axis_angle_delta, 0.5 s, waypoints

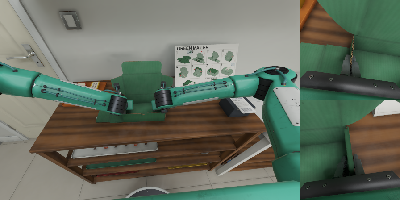R 573 -118 23, 53 -14 -84, -1 -99 16, 20. L 595 101 32, 66 1 -75, -2 -100 -3, 3. Base. Head -5 45. Camera 129 -7 529, 71 -6 -70, -8 -100 0

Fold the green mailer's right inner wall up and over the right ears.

right position: 0.4 0.1 -1.1; rotation: 0.10 -0.72 -0.69 0.6; gripper: 1.5
left position: -0.1 -0.1 0.0; rotation: 0.90 -0.01 -0.43 1.1; gripper: 2.6
base: 0.0 0.0 0.0
